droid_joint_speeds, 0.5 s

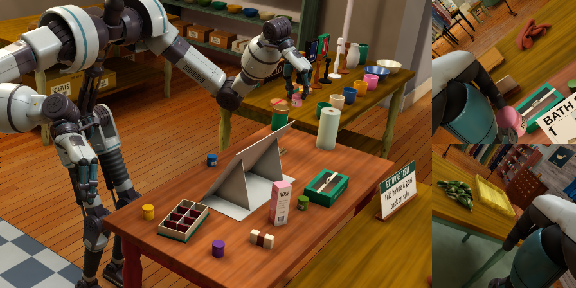R joints -12 77 32 121 34 -62 54, 614 -608 253, 27 -21 -94, 88 -35 33, 30, tips 21 23 153, 22 93 155, 8 54 93. L joints 62 28 -7 112 32 -105 12, 745 296 334, 11 1 -99, -99 11 -11, 18, tips 22 -32 153, 23 -85 155, 9 -55 78. Torso joints 509. Base. Camera 1600 -1420 1039, -52 73 -44, 80 60 6

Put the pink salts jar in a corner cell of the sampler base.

[0.00, 0.00, -0.01, -0.01, 0.00, 0.00, 0.00, 0.75, 0.000, 0.000, 0.000, 0.000, 0.000, 0.000, 0.000, 0.000, 0.000, -0.31, -0.08, -0.14, 0.40, -0.03, 0.44, -0.18, 0.98, 0.000, 0.000, 0.000, 0.000, 0.000, 0.000, 0.000, 0.000, 0.000, 0.000, 0.000, 0.000, 0.000]
